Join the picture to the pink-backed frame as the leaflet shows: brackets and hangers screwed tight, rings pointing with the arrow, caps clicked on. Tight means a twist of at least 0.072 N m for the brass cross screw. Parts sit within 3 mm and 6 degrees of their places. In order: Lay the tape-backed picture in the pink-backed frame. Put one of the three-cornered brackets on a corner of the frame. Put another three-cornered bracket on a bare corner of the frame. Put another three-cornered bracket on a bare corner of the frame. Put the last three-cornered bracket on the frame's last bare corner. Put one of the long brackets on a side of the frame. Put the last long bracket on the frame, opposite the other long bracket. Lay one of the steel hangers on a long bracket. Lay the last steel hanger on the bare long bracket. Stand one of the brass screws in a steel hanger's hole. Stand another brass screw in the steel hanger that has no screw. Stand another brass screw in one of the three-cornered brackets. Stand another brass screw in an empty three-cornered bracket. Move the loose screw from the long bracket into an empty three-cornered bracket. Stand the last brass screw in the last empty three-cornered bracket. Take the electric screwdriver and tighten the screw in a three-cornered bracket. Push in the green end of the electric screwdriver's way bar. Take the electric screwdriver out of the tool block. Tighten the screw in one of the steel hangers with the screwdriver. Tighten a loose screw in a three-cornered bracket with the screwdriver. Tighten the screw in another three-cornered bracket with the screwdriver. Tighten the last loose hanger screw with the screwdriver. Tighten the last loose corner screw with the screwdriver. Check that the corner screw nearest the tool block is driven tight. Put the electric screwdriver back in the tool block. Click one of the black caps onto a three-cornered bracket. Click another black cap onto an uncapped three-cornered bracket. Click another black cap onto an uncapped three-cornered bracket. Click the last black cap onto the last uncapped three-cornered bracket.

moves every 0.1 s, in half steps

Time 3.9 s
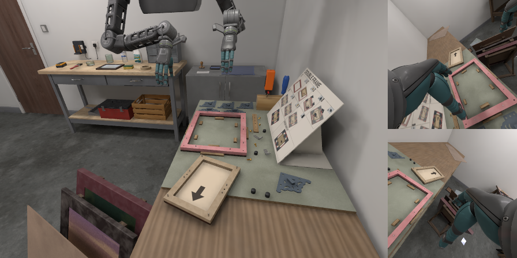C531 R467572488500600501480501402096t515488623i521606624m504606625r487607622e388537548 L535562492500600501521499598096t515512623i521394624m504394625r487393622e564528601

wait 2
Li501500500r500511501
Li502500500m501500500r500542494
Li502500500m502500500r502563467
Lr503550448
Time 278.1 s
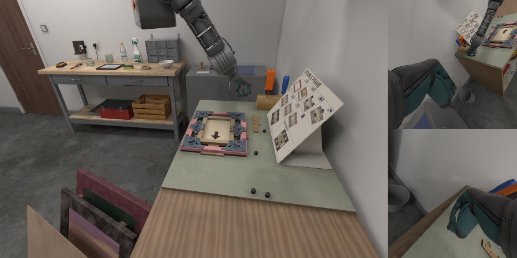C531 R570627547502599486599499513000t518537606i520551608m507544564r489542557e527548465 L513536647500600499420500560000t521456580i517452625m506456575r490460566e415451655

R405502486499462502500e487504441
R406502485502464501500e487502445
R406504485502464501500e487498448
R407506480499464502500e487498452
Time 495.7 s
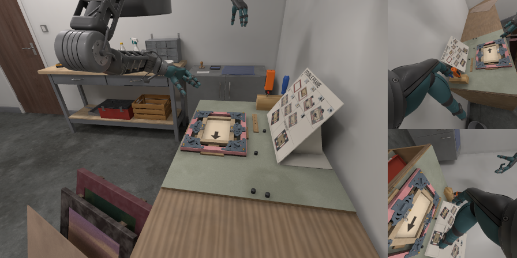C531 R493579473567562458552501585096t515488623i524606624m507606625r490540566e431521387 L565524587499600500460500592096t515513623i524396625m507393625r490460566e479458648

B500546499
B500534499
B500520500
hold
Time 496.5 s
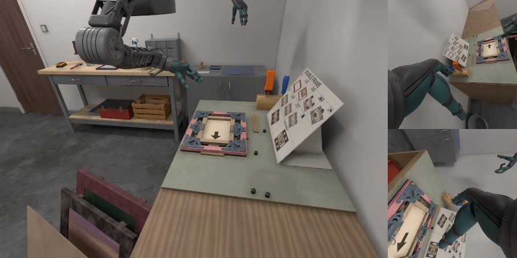C531 R496579487567562458552502585096t515488623i524606624m507606625r490540566e434521401 L567524602499600500461500592096t515513623i524396625m507393625r490460566e482458663

hold
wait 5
R503500502t500502501i500498501m500498501
R527498511502504504500t500517501i500485501m500487500
R553494519505512506500t500516501m500488500
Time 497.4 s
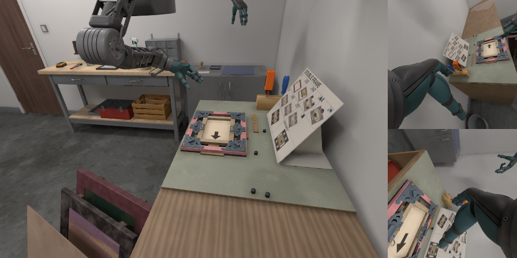C531 R498580488566563458553502585095t515491624i524601626m507602626r490540566e435522403 L567524602499600500461500592096t515513623i524396625m507393625r490460566e482458663

R577490528508520510500t500512501i500489500m500489500
R587490532512526515500m500488500
R593490534515528517500i500495500m500495500
R593490534518530517500t500501498m500495500e553556572
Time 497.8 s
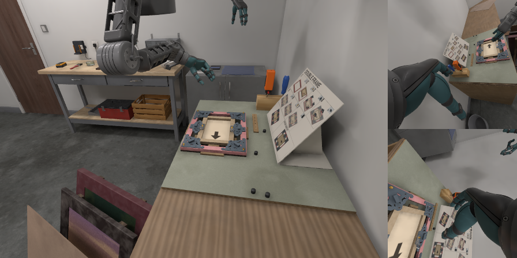C531 R515578494552572453567501575068t515504625i524589626m507587625r490540566e442534414 L567524602499600500461500592096t515513623i524396625m507393625r490460566e482458663

R591490533518532517500t500505499i500496500m500497500e558552575
R591490533519532515500t500499500i500499500e557544580
R590490532520532513500t500504500i500496500m500495499r500500498e556536581
R590490532520532513500t500501500i500499500m500499500r500501500
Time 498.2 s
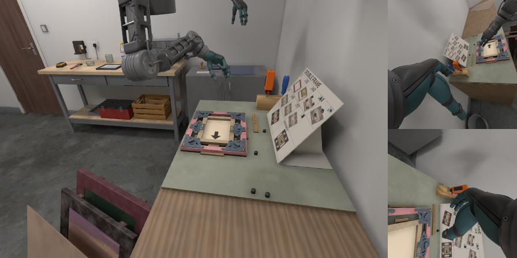C531 R533577501532582453582501558063t515506625i524585626m506584625r490540565e454543430 L567524602499600500461500592096t515513623i524396625m507393625r490460566e482458663

R591490530519532511500t500506500i500498500m500498500r500500499
R591490530520532509500t500501500i500501500m500502501r500500501
R591490530522532507500m500502500
R591490530523530509500r500500501
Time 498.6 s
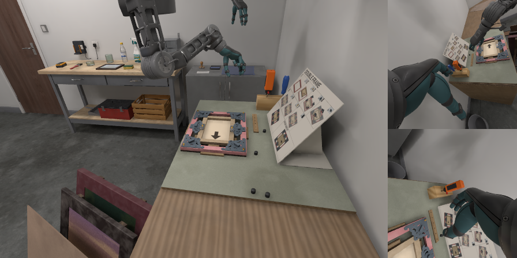C531 R551575508515591460593501537059t515510625i524584626m507584626r490540565e465547448 L567524602499600500461500592096t515513623i524396625m507393625r490460566e482458663

R589490529523530506500
R589492529523532506500
R589492529524532504500e572480551
R589490529523530501500e588468523
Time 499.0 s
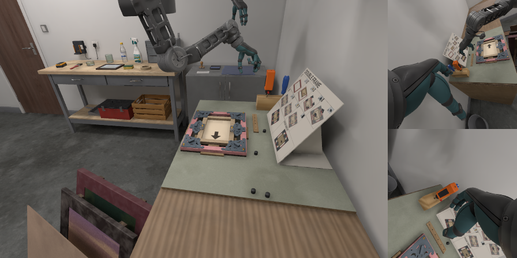C531 R569574515502597474599502515060t515509625i524584626m507585625r490540566e479544462 L567524602499600500461500592096t515513623i524396625m507393625r490460566e482458663

R590490527523530499500e595458506
R588490531524532500500e595450506
R586492530524532500500e589444507
R585490528522528496500e583440510
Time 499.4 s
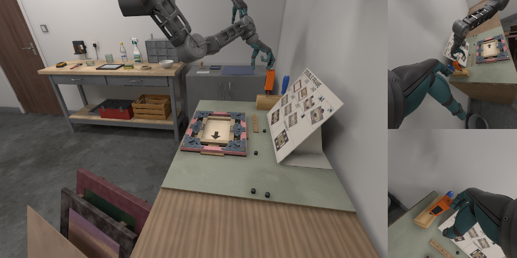C531 R588572521498599490600501492060t515509625i524584626m507585625r490540566e498534464 L567524602499600500461500592096t515513623i524396625m507393625r490460566e482458663

R577492526518522495500e571442512
R563494521514516497500e559448513
R537496513e533468508
Re512488503
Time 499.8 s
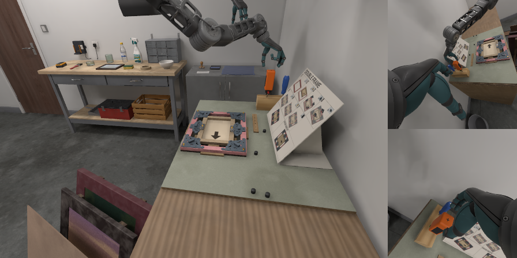C531 R601571526499600500598501480060t515509625i524584626m507585625r490540566e510524467 L568524602499600500461500592096t515513623i524396625m507393625r490460566e482458663

hold
hold
hold
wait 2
R501500498500502500500
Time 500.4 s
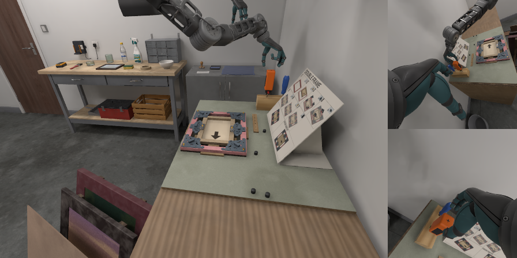C531 R601571526499600500598500481060t515509625i524584626m507585625r490540566e510524467 L567524602499600500461500592096t515513623i524396625m507393625r490460566e482458663

hold
R501500498
hold
hold
R500516500e504496493
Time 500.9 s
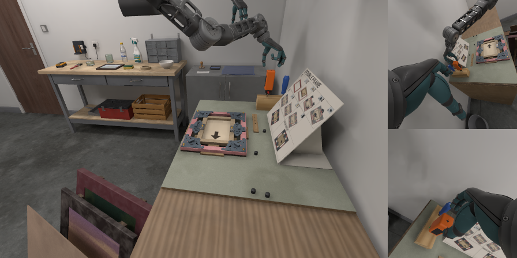C531 R601571526499600500598500480060t515509625i524584626m507585625r490540566e511524467 L567524602499600500461500592096t515513623i524396625m507393625r490460566e482458663

R500532500e509490487
R499548497e512488486
R500556500e513486492
R500566500e514484497
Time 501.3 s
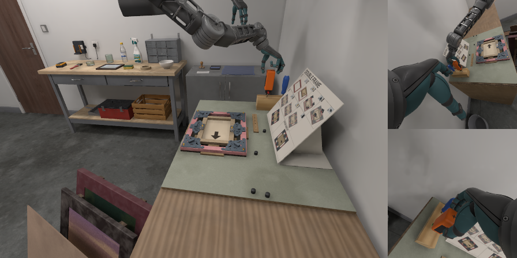C531 R601582525499600500598500480060t515509625i524584626m507585625r490540566e513521465 L567524602499600500461500592096t515513623i524396625m507393625r490460566e482458663

R500566500e514484505
R500558500e510486510
R499548502e507488512
R500534500e505490511
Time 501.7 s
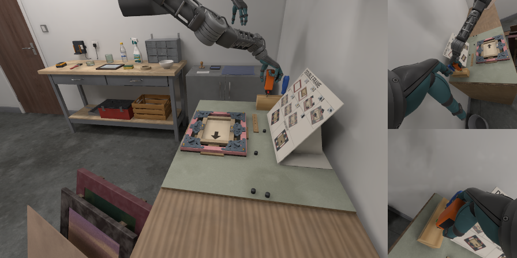C531 R601593525499600500598500480060t515509625i524584626m507585625r490540566e515518467 L567524602499600500461500592096t515513623i524396625m507393625r490460566e482458663

R501524498e503494507
R500512500e502496504
hold
hold
hold
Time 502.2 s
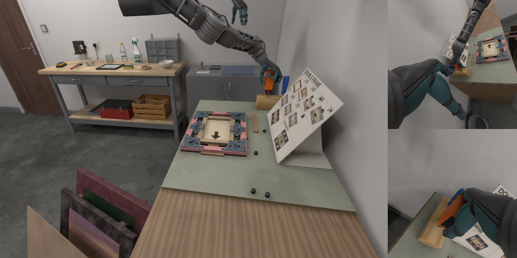C531 R601595525499600500598500480060t515509625i524584626m507585625r490540566e516517468 L567524602499600500461500592096t515513623i524396625m507393625r490460566e482458663

Rt500503500i500495500m500495500
hold
Rt500503500i500495500m500495500
Rt500504500i500495500m500495500
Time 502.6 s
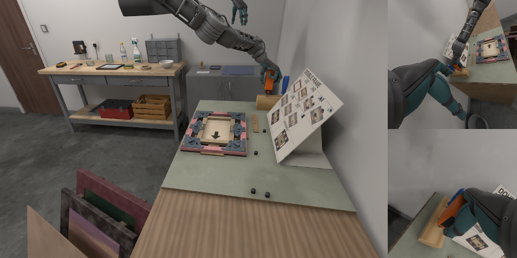C531 R601595525499600500598500480052t515512625i524579626m506579625r490540566e516517468 L567524602499600500461500592096t515513623i524396625m507393625r490460566e482458663

Ri500495500m500495500
Rt500504500i500495500m500495500
Rt500504500i500494500m500495500
Rt500505500i500494500m500495500
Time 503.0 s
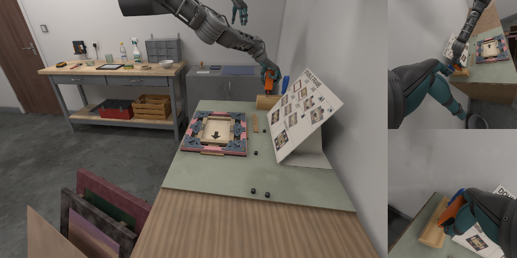C531 R601595525500600500598500480041t515517625i524573626m506574625r490540566e516517468 L567524602499600500461500592096t515513623i524396625m507393625r490460566e482458663

Rt500501500i500499500m500499500
Rt501512497i499494498m500494498r500500499
Rt502525494i498487497m499488496r500500497
Rt503532490i498482495m499484494
Rr500500497
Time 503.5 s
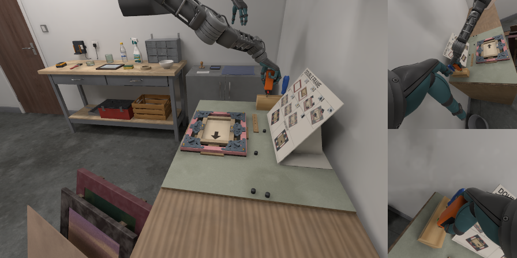C531 R601595525500600500598500480036t515521624i524572625m506572625r490540563e516517468 L567524602499600500461500592096t515513623i524396625m507393625r490460566e482458663

Rt503533490i498481495m500482494r500500497
hold
Rr500500497
hold
R500498500t502533489r500501497
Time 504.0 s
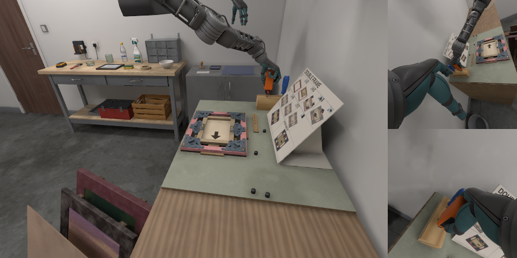C531 R601595525500600500598500480036t515520624i524571625m507571625r490540559e516517468 L567524602499600500461500592096t515513623i524396625m507393625r490460566e482458663

R502486501e507490490
R502470501e515482478
R502452501r500501498e516480472
R500444500500500500500e513484470
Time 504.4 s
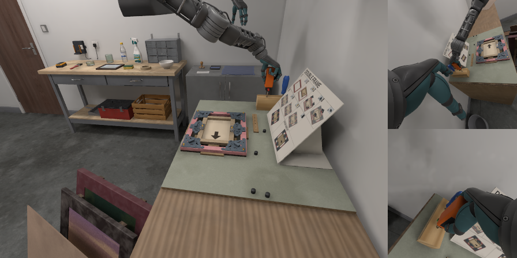C531 R601590525500600500598500480036t515521624i524571625m507572625r490542557e518515465 L567524602499600500461500592096t515513623i524396625m507393625r490460566e482459663

R500438500e511482473
R501440498e517474475
R502448501e519470479
R502460501e516476484
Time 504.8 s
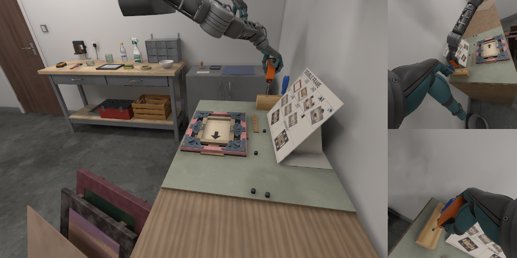C531 R601579525500600500598500480036t515521624i524571625m507572625r490542556e521510459 L567524602499600500461500592096t515513623i524396625m507393625r490460566e482458663

R500476500e508486491
R500490500
hold
hold
hold
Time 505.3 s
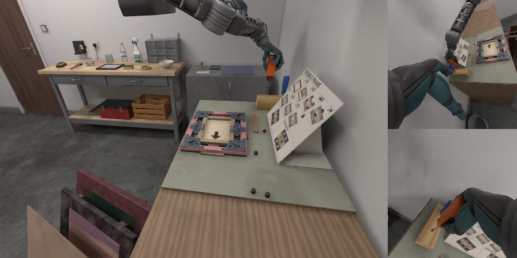C531 R601576525500600500598500480036t515521624i524571625m507572625r490542556e522509458 L567524602499600500461500592096t515513623i524396625m507393625r490460566e482458663

R492492494500502500500
R480488487501506498500
R459496467501514498500
R438506453502522501500
